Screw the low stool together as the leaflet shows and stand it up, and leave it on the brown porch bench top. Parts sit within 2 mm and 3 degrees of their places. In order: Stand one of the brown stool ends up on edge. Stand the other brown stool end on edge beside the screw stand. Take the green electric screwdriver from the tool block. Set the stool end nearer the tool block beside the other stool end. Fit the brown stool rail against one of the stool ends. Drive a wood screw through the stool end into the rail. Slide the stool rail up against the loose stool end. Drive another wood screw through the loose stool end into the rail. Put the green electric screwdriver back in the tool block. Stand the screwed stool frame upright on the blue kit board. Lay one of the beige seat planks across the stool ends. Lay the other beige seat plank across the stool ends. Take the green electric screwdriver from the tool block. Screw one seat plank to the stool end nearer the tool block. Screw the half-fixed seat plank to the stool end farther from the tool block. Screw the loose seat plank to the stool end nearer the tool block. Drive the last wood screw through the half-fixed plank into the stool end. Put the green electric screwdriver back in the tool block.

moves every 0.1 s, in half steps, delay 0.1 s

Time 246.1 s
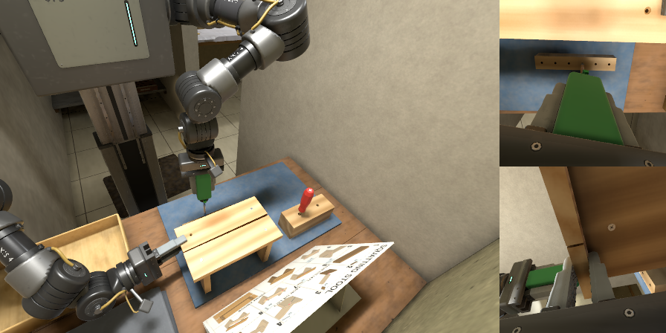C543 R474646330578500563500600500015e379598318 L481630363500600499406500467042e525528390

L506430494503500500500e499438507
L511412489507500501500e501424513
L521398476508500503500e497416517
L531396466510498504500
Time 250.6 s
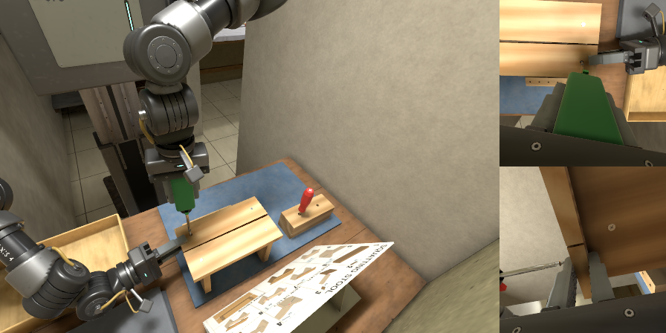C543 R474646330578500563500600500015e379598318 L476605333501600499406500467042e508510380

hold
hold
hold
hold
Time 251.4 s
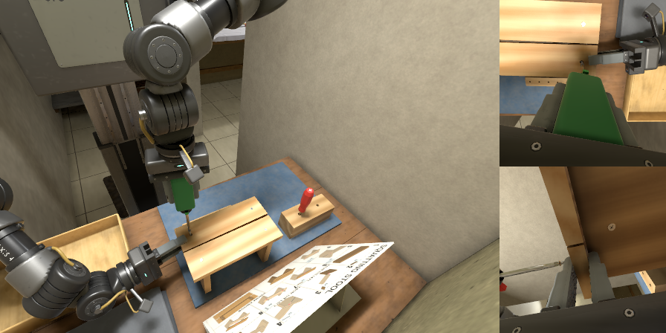C543 R474646330578500563500600500015e379598318 L476605333501600499406500467042e508510380

hold
hold
hold
hold
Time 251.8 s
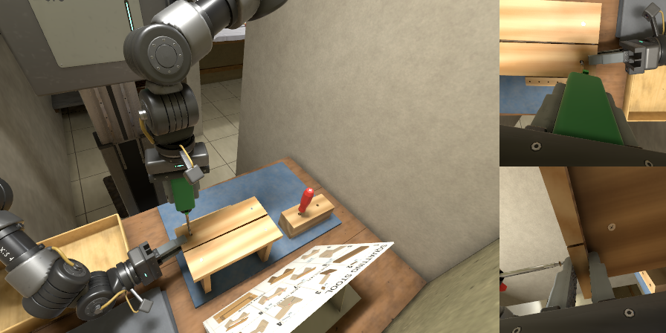C543 R474646330578500563501600500015e379598318 L476605333501600499406500467042e508510380

hold
hold
hold
hold
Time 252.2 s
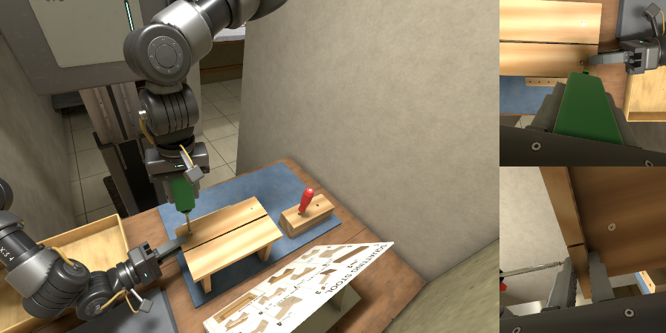C543 R474646330578500563501600500015e379598318 L476605333501600499406500467042e508510380

hold
hold
hold
hold
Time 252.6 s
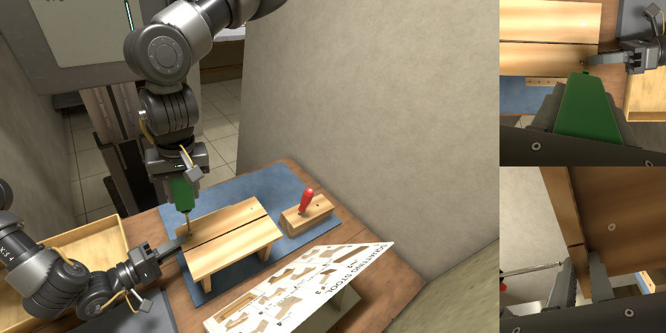C543 R474646330578500563501600500015e379598318 L476605333501600499406500467042e508510380

hold
hold
hold
hold
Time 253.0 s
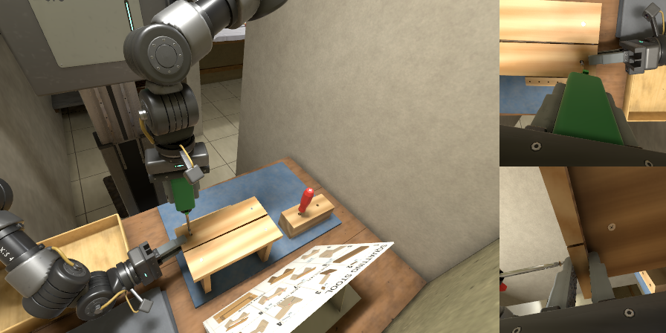C543 R474646330578500563501600500015e379598318 L476605333501600499406500467042e508510380

hold
hold
hold
hold
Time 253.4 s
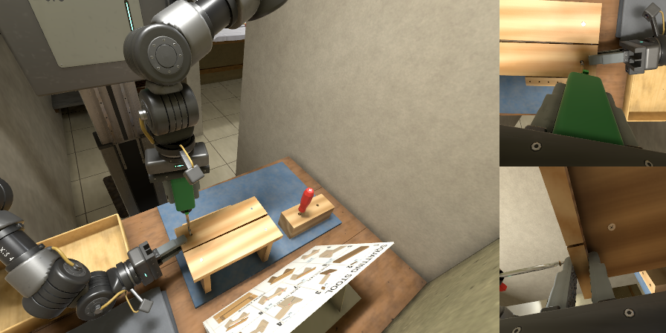C543 R474646330578500563501600500015e379598318 L476605333501600499406500467042e508510380

hold
hold
hold
hold
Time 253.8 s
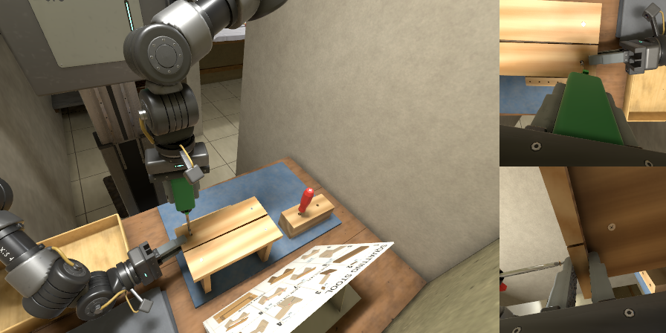C543 R474646330578500563501600500015e379598318 L476605333501600499406500467042e508510380

hold
hold
hold
hold
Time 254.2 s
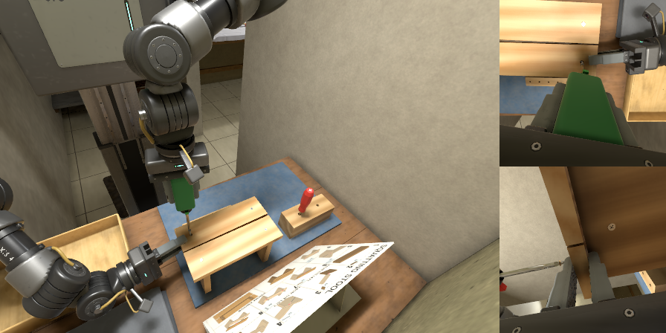C543 R474646330578500563500600500015e379598318 L476605333501600499406500467042e508510380

hold
hold
hold
hold
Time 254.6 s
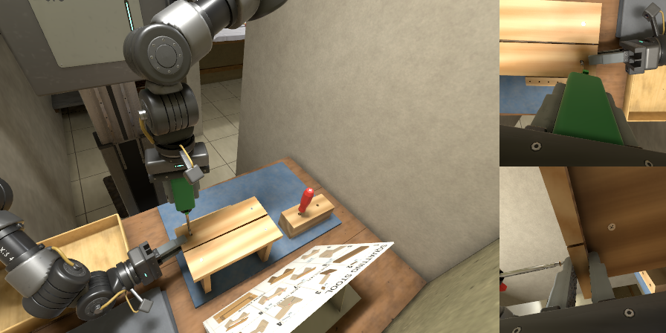C543 R474646330578500563500600500015e379598318 L476605333501600499406500467042e508510380

hold
hold
hold
hold
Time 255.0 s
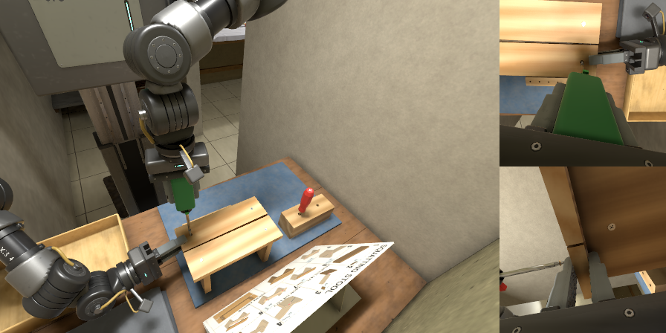C543 R474646330578500563501600500015e379598318 L476605333501600499406500467042e508510380

hold
hold
hold
hold
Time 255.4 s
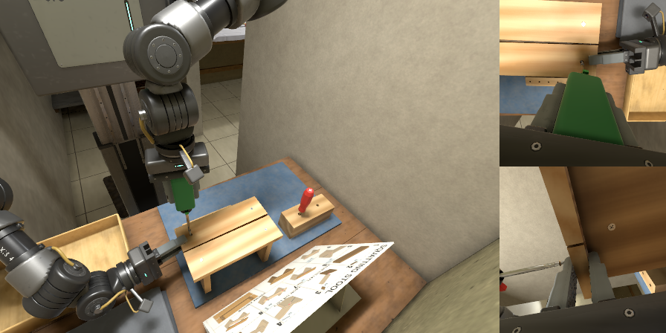C543 R474646330578500563501600500015e379598318 L476605333501600499406500467042e508510380

hold
hold
hold
hold
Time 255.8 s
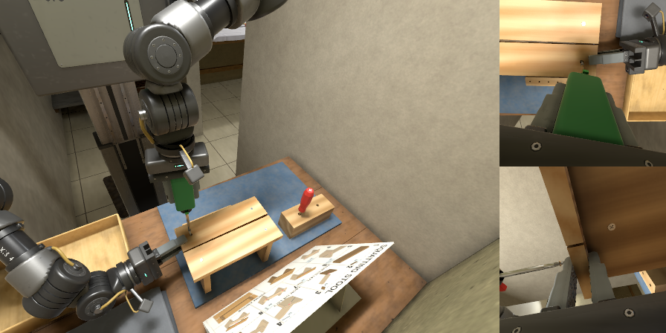C543 R474646330578500563501600500015e379598318 L476605333501600499406500467042e508510380

hold
hold
hold
hold
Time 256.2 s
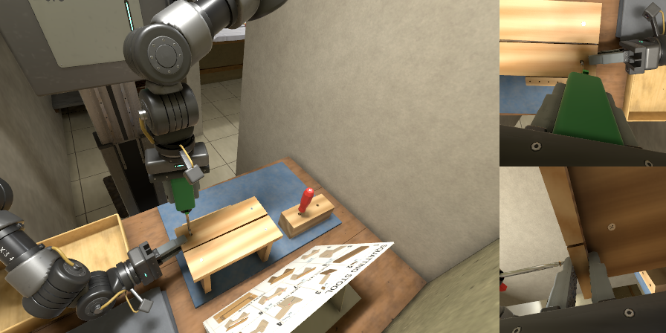C543 R474646330578500563500600500015e379598318 L476605333501600499406500467042e508510380

hold
hold
hold
hold
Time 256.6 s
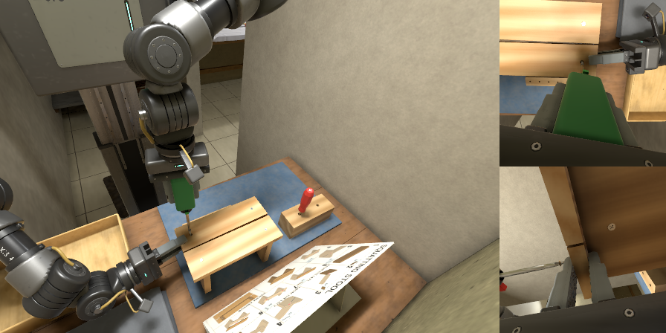C543 R474646330578500563500600500015e379598318 L476605333501600499406500467042e508510380

hold
L501506499
L501510499
L504514499
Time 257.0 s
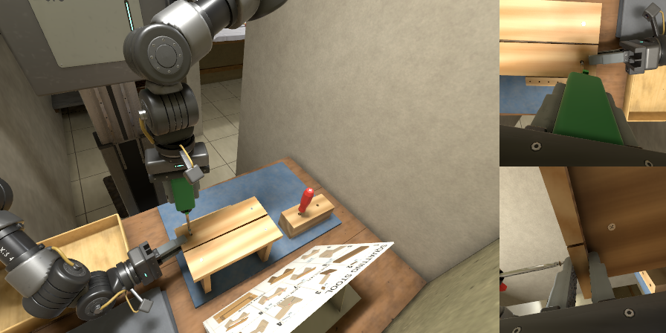C543 R474646330578500563501600500015e379598318 L476605333501600499406500467042e508510380

L504520499500500500500
R501504499 L504524499
hold
L501524501
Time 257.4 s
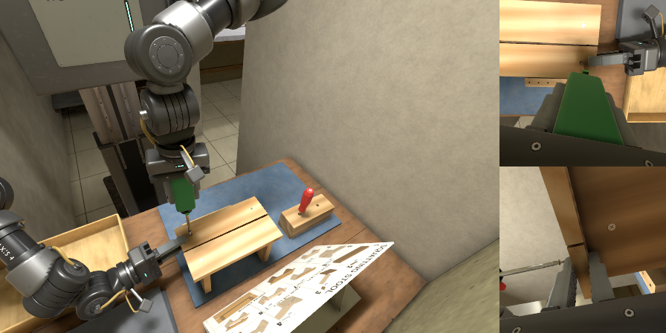C543 R474646330578500563501600500015e380597319 L476605333501600498406500467042e508510380

R501504501500502500500 L501524501
hold
L500524503
R500504503
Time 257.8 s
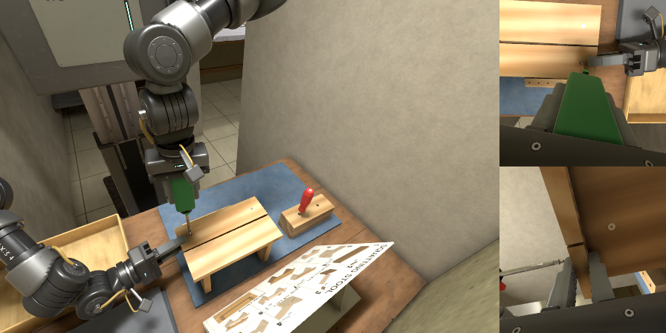C543 R474646330578500562501600500015e379598319 L476605332501600498406500467042e508510380

L501524504
R500504503500502500500
L500524503
hold
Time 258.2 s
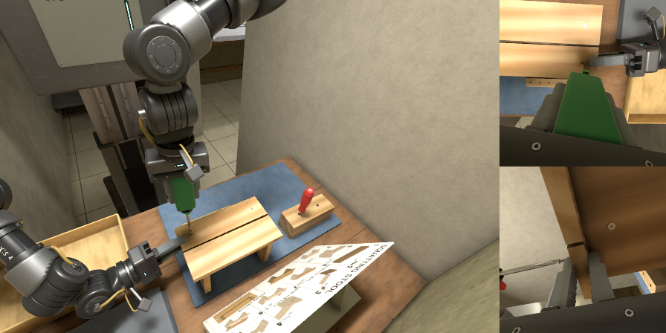C543 R473646331579500561501600500015e377599319 L476606333501600498406501467042e508511380

R500504500
L503518500
hold
hold
